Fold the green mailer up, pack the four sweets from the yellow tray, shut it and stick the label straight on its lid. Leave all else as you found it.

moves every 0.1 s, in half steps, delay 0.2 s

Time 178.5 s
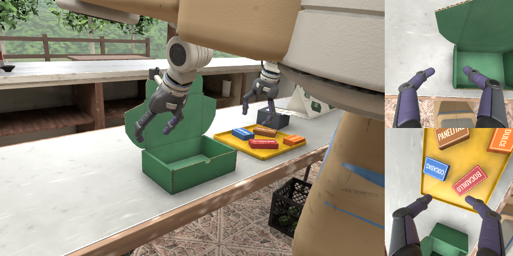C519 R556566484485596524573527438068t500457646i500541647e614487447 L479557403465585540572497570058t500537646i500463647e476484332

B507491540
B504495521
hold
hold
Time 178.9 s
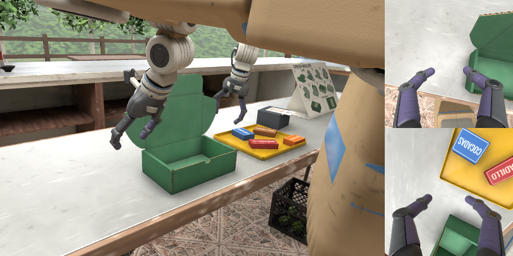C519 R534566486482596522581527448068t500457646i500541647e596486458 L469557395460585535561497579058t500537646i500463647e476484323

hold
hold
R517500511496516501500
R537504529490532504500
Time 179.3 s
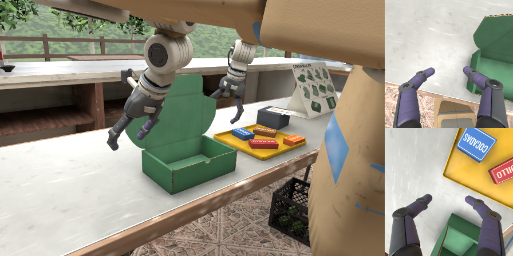C519 R531566486482596521582527450068t500457646i500541647e594487458 L467556393459585534560497580058t500537646i500463647e476484322

R553508543484546507500
R566510550483556508500
R574510553483562508500
R576508552483562508500
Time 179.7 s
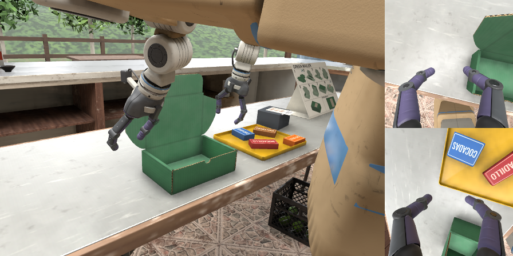C519 R537568491483597519570525433068t500457646i500541647e598488459 L467557393460585534560497580058t500537646i500463647e476484322

R577508547483562508500
R579508543483562508500
R583506542486562508500
R587504540486564508500
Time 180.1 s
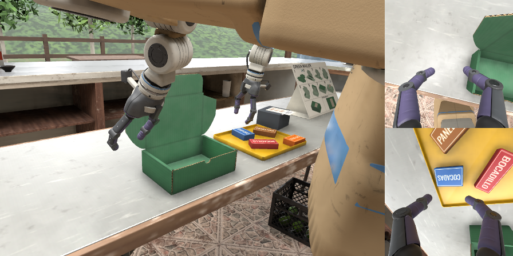C519 R551570501484598514537519409068t500457646i500541647e606491461 L467557393459585534560497580058t500537646i500463647e476484322

R587504538486562508500
R586502533486560508500
R571502523490548507500
R551500515494534506500
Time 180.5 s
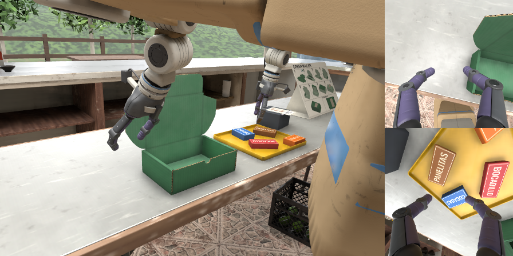C519 R571572512483598509485507401068t500457646i500541647e613493461 L467557393460585534560497580058t500537646i500463647e476484322

R527498504497518503500
hold
hold
R500496494
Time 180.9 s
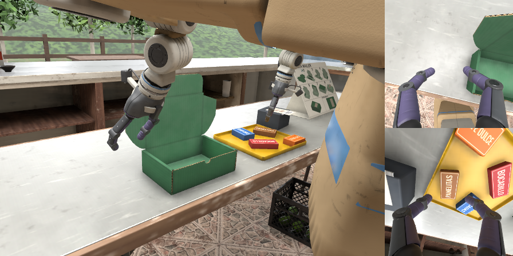C519 R582573516481598509460500408068t500457646i500541647e616494461 L467557393459585534560497580058t500537646i500463647e476484322

hold
hold
hold
hold
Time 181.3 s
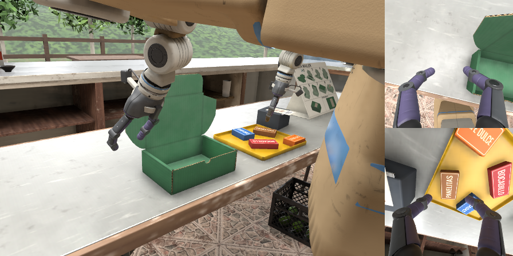C519 R582573516481598509460500409068t500457646i500541647e616494461 L467557393460585534560497580058t500537646i500463647e476484322

R500496492
hold
hold
hold
R492528497
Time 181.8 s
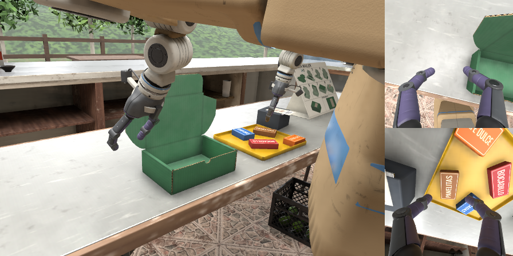C519 R582573516481598509460500409068t500457646i500541647e616494461 L467557393460585534560497580058t500537646i500463647e476484322

R484558498
R487564498
R496552499
R501540496
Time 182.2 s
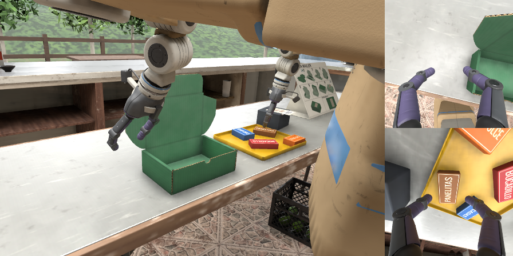C519 R580581516481598508460500408068t500457646i500541647e612497461 L467557393460585534560497580058t500537646i500463647e476484322

R501530493
R501514493
hold
hold
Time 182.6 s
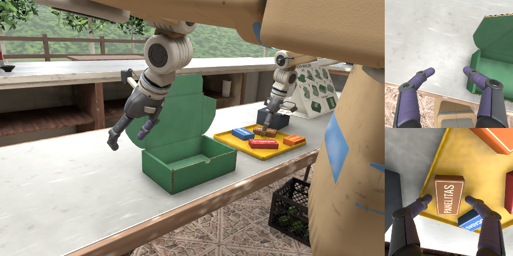C519 R580590517481598508460500408068t500457646i500541647e606503460 L467557393460585534560497580058t500537646i500463647e476484322

Rt500505500i500495500
hold
Rt500505500
Rt500505500i500495500
Rt500505500i500495500
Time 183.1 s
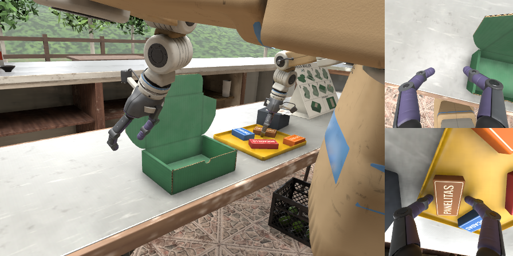C519 R580590517481598508460500408062t500461646i500539646e606504460 L467557393460585534560497580058t500537646i500463647e476484322

Rt500505500i500495500
Rt500505500i500495500
Rt500505500i500495500
Rt500505500i500495500
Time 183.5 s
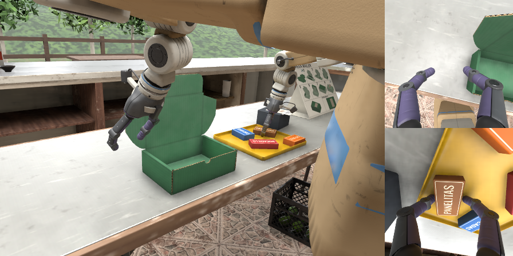C519 R580590517481598508460500408052t500466646i500535646e606504460 L467557393460585534560497580058t500537646i500463647e476484322

Rt500503499
Rt500508498i500488498
Rt500514496i500479495
Rt500516495i500476493
Rt500517495i500476493
Ri500476493
Rt500516496
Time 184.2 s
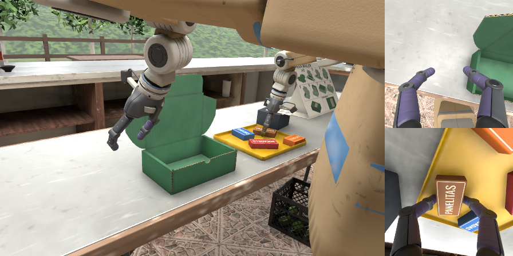C519 R580590517481598508460500408045t500471646i500532646e606504460 L467557393460585534560497580058t500537646i500463647e476484322

hold
R503492494
R503474494
R500452492
R490436479497504503500
R479432462491508503500
R453444435486510506500
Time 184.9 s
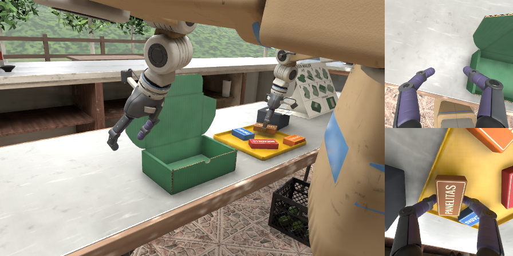C519 R580584517481598509459500409044t500471646i500532646e609501461 L467557393460585534560497580058t500537646i500463647e476484322

R427462412482512507500e513480502
R416472397479510504500e493476501
R416474395479508501500e476474498
R418474393480508497500e460474497
